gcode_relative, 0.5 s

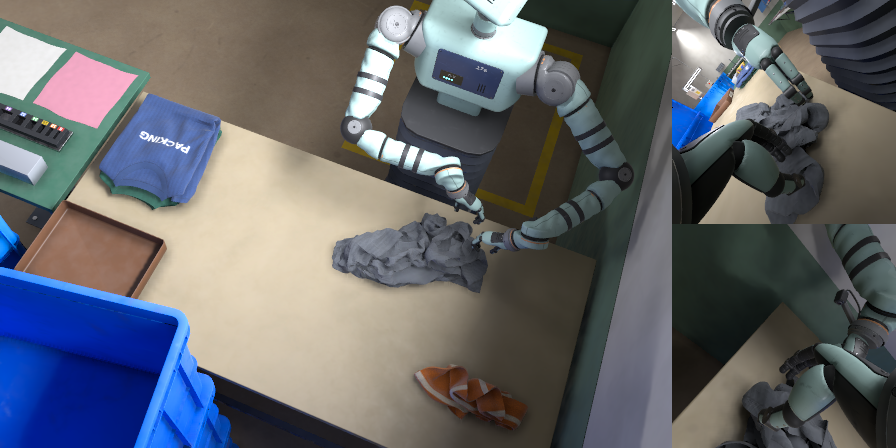R 312 149 892, 0 0 -100, 13 99 0, 52, tips 12 7 104, 17 72 105, 3 72 105. L 391 237 874, 1 0 -100, -8 100 -1, 28, tips 13 -19 105, 18 -60 105, 3 -60 105. Base. Camera 1418 100 2671, -45 -15 -88, -39 92 5

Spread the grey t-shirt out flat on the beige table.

T1 G91 G1 X-0.1 Y1.6 Z-12.4 A0.0 B-0.1 C0.8 S52.4
T2 G91 G1 X-0.6 Y-2.3 Z-10.4 A0.1 B0.3 C-0.8 S28.4
